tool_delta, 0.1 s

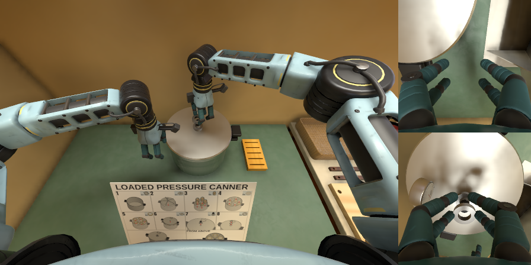R 11 420 394, 0 100 0, 35 0 -94, 14, tips 19 -18 129, 19 13 128, -19 25 131, -19 -25 131. L -147 445 266, 0 100 0, -1 0 -100, 48, tips 19 32 131, 19 -32 131, -19 -33 131, -19 33 131. Base. Head 0 53. Camera 683, 0 80 60, 100 0 0

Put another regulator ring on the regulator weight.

R502500512500500500499t500500500i500499499m500487497r500513497 L500500500500500500499t500500500i500500500m500500500r500500500 E499500
